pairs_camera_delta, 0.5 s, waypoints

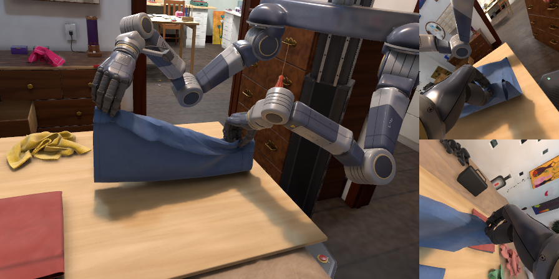R -239 -76 772, -37 91 19, 15 26 -96, 0, tips 17 48 120, 22 63 126, 4 60 125, -13 54 122, -27 56 109. L 93 11 944, -15 78 61, 43 61 -67, 0, tips 14 -44 121, 16 -59 125, 4 -58 125, -13 -54 122, -28 -54 110. Base. Camera 568, 9 -88 -46

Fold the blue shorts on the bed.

R: position x=-30 y=-42 z=+80 rotation rx=-3.2 ry=+0.3 rz=-1.5 thumb thumb_x=+2 thumb_y=+22 thumb_z=-12 index index_x=-2 index_y=-23 index_z=-9 middle middle_x=+1 middle_y=-10 middle_z=-5 ring ring_x=+0 ring_y=+0 ring_z=+0 little little_x=+0 little_y=+0 little_z=+0 | L: position x=-14 y=-26 z=+38 rotation rx=-0.2 ry=-0.2 rz=-0.2 thumb thumb_x=+5 thumb_y=-26 thumb_z=-14 index index_x=+3 index_y=+21 index_z=-8 middle middle_x=+0 middle_y=+9 middle_z=-4 ring ring_x=+0 ring_y=+2 ring_z=-1 little little_x=+0 little_y=+0 little_z=+0 | base forward=+0 left=+0 turn_left=+0.0
